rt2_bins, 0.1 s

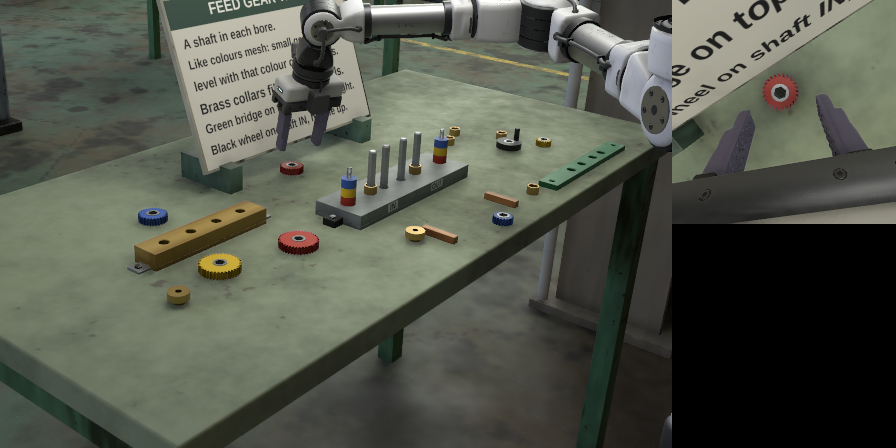R 884 27 884, 23 -5 -97, -31 -95 -2, 60. Base. Camera -115 1162 1411, 57 -71 -41, -77 -64 4

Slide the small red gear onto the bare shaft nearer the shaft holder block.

0 129 129 126 128 128 130 116 128 128 128
